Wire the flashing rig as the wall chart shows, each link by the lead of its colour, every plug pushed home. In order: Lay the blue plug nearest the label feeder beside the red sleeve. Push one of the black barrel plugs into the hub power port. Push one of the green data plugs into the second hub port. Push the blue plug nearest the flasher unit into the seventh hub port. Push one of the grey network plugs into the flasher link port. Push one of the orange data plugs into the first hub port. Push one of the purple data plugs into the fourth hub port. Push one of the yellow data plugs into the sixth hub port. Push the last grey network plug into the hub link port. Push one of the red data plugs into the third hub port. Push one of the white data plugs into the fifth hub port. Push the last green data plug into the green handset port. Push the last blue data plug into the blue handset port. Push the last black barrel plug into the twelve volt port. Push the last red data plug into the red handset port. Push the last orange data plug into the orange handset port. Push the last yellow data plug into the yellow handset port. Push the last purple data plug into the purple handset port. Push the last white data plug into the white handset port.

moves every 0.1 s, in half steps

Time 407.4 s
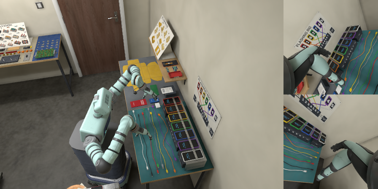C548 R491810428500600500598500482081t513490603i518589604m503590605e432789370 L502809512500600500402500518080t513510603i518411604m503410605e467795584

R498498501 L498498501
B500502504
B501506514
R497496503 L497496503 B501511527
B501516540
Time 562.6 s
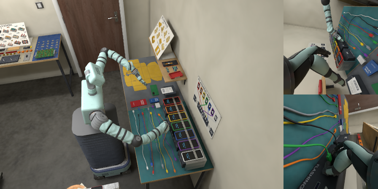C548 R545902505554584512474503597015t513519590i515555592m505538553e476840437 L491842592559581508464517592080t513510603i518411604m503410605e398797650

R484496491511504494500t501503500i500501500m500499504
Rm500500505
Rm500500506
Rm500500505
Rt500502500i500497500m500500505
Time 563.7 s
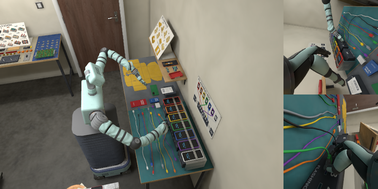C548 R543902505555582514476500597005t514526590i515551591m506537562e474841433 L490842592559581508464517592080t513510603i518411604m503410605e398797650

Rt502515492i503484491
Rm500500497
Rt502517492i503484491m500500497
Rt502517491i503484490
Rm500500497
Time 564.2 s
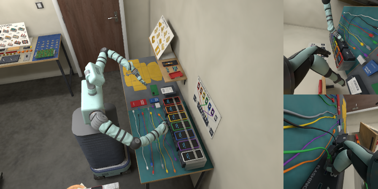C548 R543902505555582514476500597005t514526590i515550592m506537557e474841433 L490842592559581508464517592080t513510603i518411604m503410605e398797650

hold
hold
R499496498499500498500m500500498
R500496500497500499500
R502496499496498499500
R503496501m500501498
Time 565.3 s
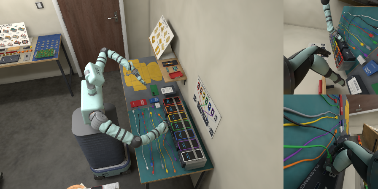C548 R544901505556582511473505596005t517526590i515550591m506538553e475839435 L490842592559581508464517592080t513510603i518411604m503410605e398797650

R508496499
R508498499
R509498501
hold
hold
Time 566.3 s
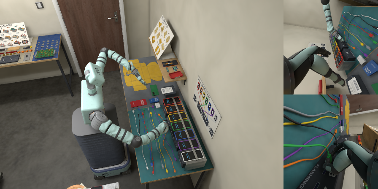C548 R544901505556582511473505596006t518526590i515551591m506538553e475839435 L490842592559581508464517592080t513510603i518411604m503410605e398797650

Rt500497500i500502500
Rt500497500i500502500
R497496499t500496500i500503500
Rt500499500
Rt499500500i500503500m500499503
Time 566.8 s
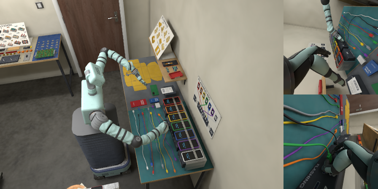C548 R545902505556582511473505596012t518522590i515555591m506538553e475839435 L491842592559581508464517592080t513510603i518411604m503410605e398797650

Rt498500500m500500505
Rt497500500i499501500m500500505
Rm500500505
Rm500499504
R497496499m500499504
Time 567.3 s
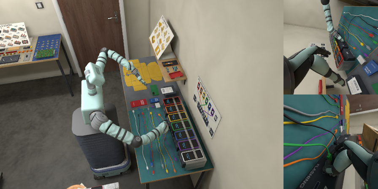C548 R545902505556582511473505596012t515522590i514556591m506537560e475839435 L491842592559581508464517592080t513510603i518411604m503410605e398797650

R496492499
R493486498
R488474496499502498500
R479462495500504500500
R468446492500510500500
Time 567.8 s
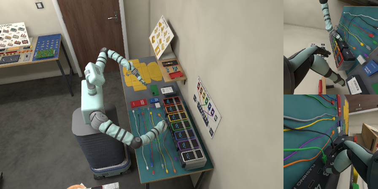C548 R541895504557582509476506597011t515522590i514556591m506537562e475834431 L491842592559581508464517592080t513510603i518411604m503410605e398797650

R457438488500516500500
R451442475501522502500
R451452464501526502500i500501500
R458468453503530501500
R465484443503534501500t500499500
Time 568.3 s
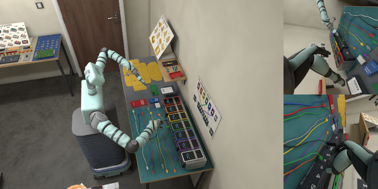C548 R529883495557582496500505600012t515522590i514557591m506537562e471821416 L490842592559581508464518592080t513510603i518411604m503410605e398797650

R472492434503534501500
R475494430502536499500i500501500
R475496430502536499500
R473498431502536499500t500499500
R475498430502536499500
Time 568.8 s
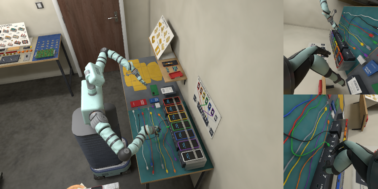C548 R522882475553582478534503594014t515521590i514558592m506537562e458823403 L490842592559581508464517592080t513510603i518411604m503410605e398797650

R475498430500536500500i500501500
R473498431501536502500
R475500430502536499500
R476500432502536499500
R476502432500536500500
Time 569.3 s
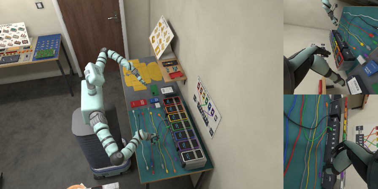C548 R515883455543583463564501577014t515521590i514559592m506537562e447820395 L490842592559581508464517592080t513510603i518411604m503410605e398797650

R476506432500538500500
R477510436500536500500
R478514438501536502500
R480516437502536499500
R480518437502536499500
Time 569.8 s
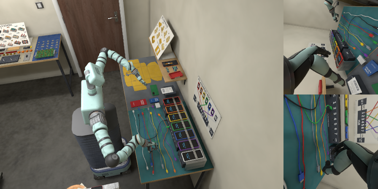C548 R509887437528583452586500550014t515521590i514559592m506537562e439818391 L491842592559581508464517592080t513510603i518411604m503410605e398797650

R478520438500536500500
R480522443500534500500
R483526451500532500500
R487534462500528500500e501522504
R491540476500522500500
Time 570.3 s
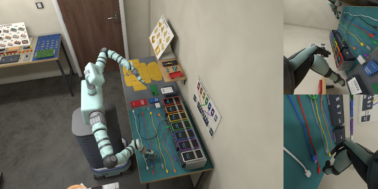C548 R504896423513584447597500523014t515521590i514559592m506537562e436820390 L490842592559581508464517592080t513510603i518411604m503410605e398797650

R494542489500514500500
R497540497500510500500
R498528501500506500500
R498516501500504500500
hold
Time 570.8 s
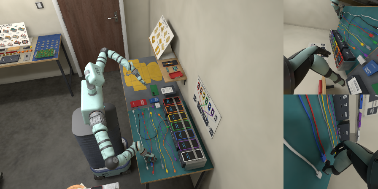C548 R504904422508584446599500515014t515521590i514559592m506537562e437829392 L491842592559581508464517592080t513510603i518411604m503410605e398797650

hold
hold
Re494512500
R500498500e478530499
R498498501e465550502
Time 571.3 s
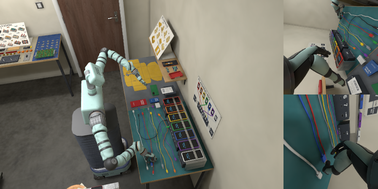C548 R504904422508584447599500515014t515521590i514559592m506537562e435832391 L491842592559581508464517592080t513510603i518411604m503410605e398797650

Re458560507
Re455566512
Re452572519
Re454572527
Re469550522
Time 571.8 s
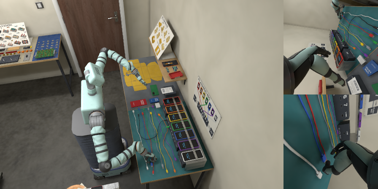C548 R504904422508584447599500515014t515521590i514559592m506537562e422850395 L490842592559581508464517592080t513510603i518411604m503410605e398797650

hold
hold
hold
R499498498500510500500i500499500
R500496494498520501500
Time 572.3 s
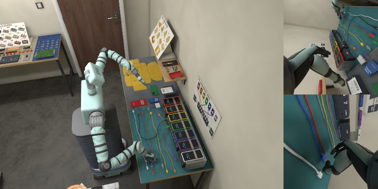C548 R504904422505584446600500510014t515521590i514558592m506537562e421853397 L490842592559581508464517592080t513510603i518411604m503410605e399797650

R499496492498528501500t500503500i500497499
R499498492498534501500t500502500i500498500
R501498491498536501500t500502500i501497499
R499498490498536501500t500506498i501494498m500500498
R500496489497536499500t500501500i500500501m499500500
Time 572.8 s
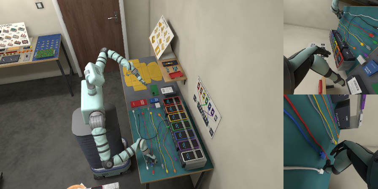C548 R504904419487583446597501477007t515525589i515553590m506537561e424864406 L491842592559581508464517592080t513510603i518411604m503410605e399797650

R499498490498536501500t500503499i500496499m500500499
R499496492496534501500t500499501i500500501m500500501
R500496489496534501500t500500501i500498499
R500498489498536501500t500506498i501494498m500500499e524522544
R500498489498536501500t500503501i500498501m500500501
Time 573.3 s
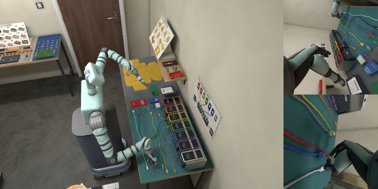C548 R503904416468582453584501446002t515528589i515550590m505537561e429872419 L491842592559581508464517592080t513510603i518411604m503410605e398797650

R500498489498536501500t500502499i500498500m500500501
R498498488498536501500t500498502i500500502
R498496488496534499500t500499500i500499500
R500496489496534499500t501505498i501495498m500500498
R500498487498536501500t500504500i500498500m499500500
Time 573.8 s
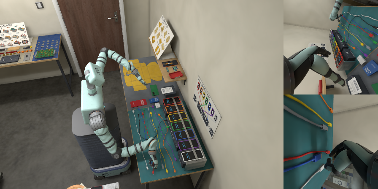C548 R503904413454581465560501420000t515530589i516547590m505536561e436876432 L490842592559581508464517592080t513510603i518411604m503410605e398797650

R499500490498532501500t500504499i500497499m500500499
R497508492498522501500t500500502i500501502m500500501
R499518496498512501500t500501500i500498500
R497522497t501505497i501494497m500500498
R497522499t500500501i500501500m500500501e500496489
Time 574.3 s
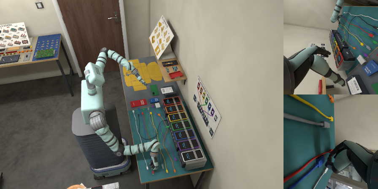C548 R503909412448581472548500412000t515534589i516544590m505536561e440877438 L490842592559581508464517592080t513510603i518411604m503410605e398797650

R504514501t500499501
R511504500
R518502504t501498501
R527500505i499502501
R531500504
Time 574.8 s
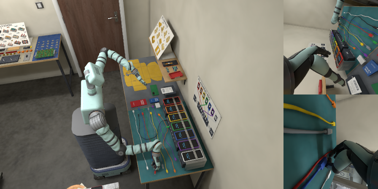C548 R508910413448581471548500412000t514531590i515547591m505536563e444874437 L490842592559581508464517592080t513510603i518411604m503410605e399797650

R529500503i500501501
R524494502
R520488501
R507478502502496499500i500501501
R496470501502492499500t500499500i499502500
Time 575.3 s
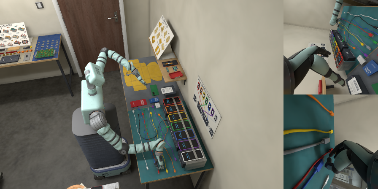C548 R513907414449581471550500413000t515531591i516548592m505536563e449871438 L491842592558581508464517592080t513510603i518411604m503410605e398797650

R489478504501482497500i500501500
R487488507499470498500t500498500i500502499e466508465
R488494508500466500500e466504457
R488498508503464501500t500497500i500502500
R489498510502464499500
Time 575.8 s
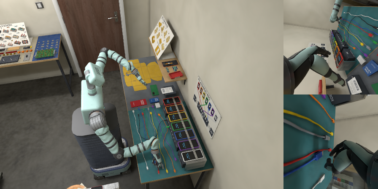C548 R510905416460581458573500432003t515528591i515551592m505536563e440873429 L490842592559581508464517592080t513510603i518411604m503410605e398797650

R488496508502466499500t500497500i499502500
R488496508502466499500
R488498508504464499500t500498500i499502500
R488498508504464499500t500498500i500502500
R487496507502466499500t500498500i500502500e476472449
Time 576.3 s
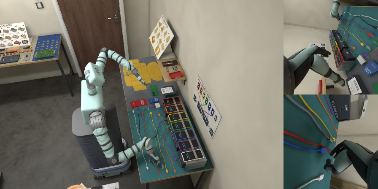C548 R508905419478583448592500461007t515525590i515553592m505536563e431870417 L490842592559581508464517592080t513510603i518411604m503410605e398797650

R487496507502466499500t500498500i500502500
R488496508502464499500t500497500i500502500
R487496507502464499500i500502500
R487496507502464499500t500497500i500502500
R487496507504464499500i500502500
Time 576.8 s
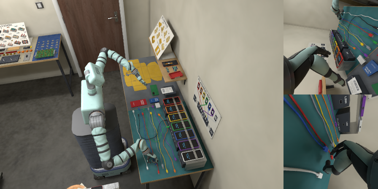C548 R506905421497583444600500495012t514522590i515556592m505536563e424861404 L490842592559581508464517592080t513510603i518411604m503410605e398797650

R487496507504466499500t499498500i499503500
R489496506502472499500i499502500
R491498505502478499500t500499500
R496498501502488499500
R497496499500496500500
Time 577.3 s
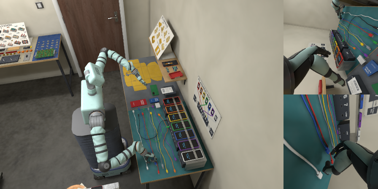C548 R504905422508584446599500515015t514520590i514559592m505536563e421853397 L490842592559581508464517592080t513510603i518411604m503410605e399797650

hold
hold
R503490501500496500500e509488495
R507482502500492500500
R514472504500486500500
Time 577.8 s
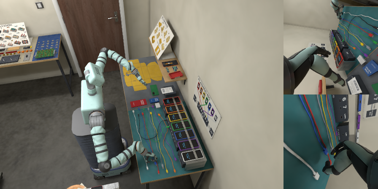C548 R505902423511584446598500520015t514520590i514559592m505536563e422850395 L491842592559581508464517592080t513510603i518411604m503410605e399797650

R519464506502480499500
R521464505500478500500
R521472505500478500500
R516494503502482499500
R509514501500486500500
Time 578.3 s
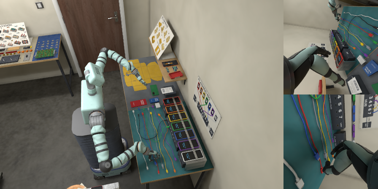C548 R511897424521584449593500538015t514520590i514559592m505536563e425842392 L491842592559581508464517592080t513510603i518411604m503410605e399797650

R503526501500492500500
R500532500
R498524501
R498514501
R498506501
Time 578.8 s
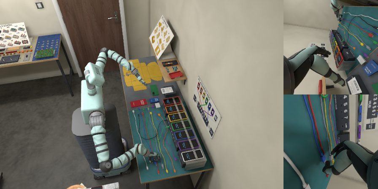C548 R512904424522584450592500540015t514520590i514559592m505536563e425846394 L491842592559581508464517592080t513510603i518411604m503410605e398797650

hold
hold
hold
Re491516505
Re480536516
Re476544521
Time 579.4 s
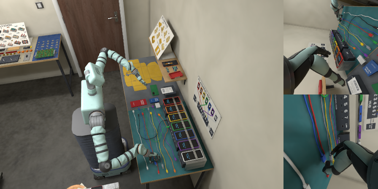C548 R512904424522584450592500540015t514520590i514559592m505536563e423850395 L491842592559581508464517592080t513510603i518411604m503410605e398797650

hold
Re494514506
hold
hold
hold
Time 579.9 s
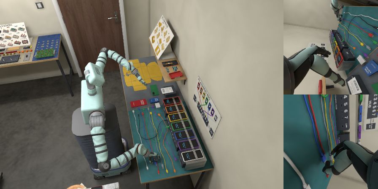C548 R512904424522584450592500540015t514520590i514559592m505536563e420854397 L491842592559581508464517592080t513510603i518411604m503410605e399797650

R499500498500508500500
R499504498500516500500
R499508498500522500500
R499510498500524500500
R499516498499518498500
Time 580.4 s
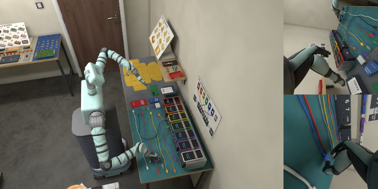C548 R512907424513584447597500524015t514520590i514559592m505536563e421860402 L491842592559581508464517592080t513510603i518411604m503410605e399797650

R500522500499510498500
R498518501
R497510499t500503500i500497500
R497502499501500497500t500505500i500495500
R497502499502500495500i501495500
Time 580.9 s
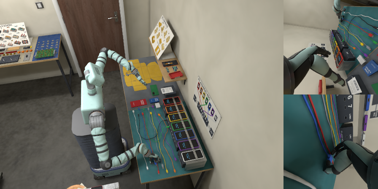C548 R512910424513584447598498521011t514523590i514558592m505536563e421863405 L490842592559581508464517592080t513510603i518411604m503410605e398797650

R497502499501498496500i500499500
R496500499
R496500499500500500500
R497500499t501502500
hold
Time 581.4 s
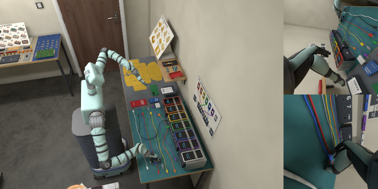C548 R512910424514584448598496521009t514526590i514558592m505536563e420863405 L490842592559581508464517592080t513510603i518411604m503410605e399797650

Rt501502500
hold
hold
R497498499
R497496499
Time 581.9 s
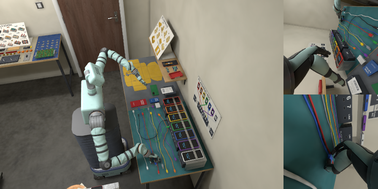C548 R512910424514584448598497521008t514527590i514558592m505536563e420863405 L491842592559581508464517592080t513510603i518411604m503410605e399797650

Rt501500499i501496498m500500499
Rt501507496i502489495m500500498
Rt501513493i503484492m500500497
Rt502514493i503485493m500500497
Rt502514493m500500497
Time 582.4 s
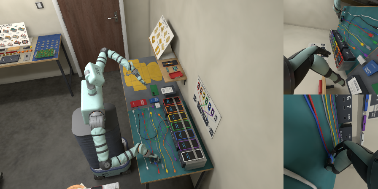C548 R512910423514584447598497521004t515529589i516553591m505536559e420863404 L490842592559581508464517592080t513510603i518411604m503410605e398797650

R498496501m500500497
R498494501t502515492i501485491
R498488501500498500500i500484491m500500497
R498482501t502515492
R499474503500494500500m500500497
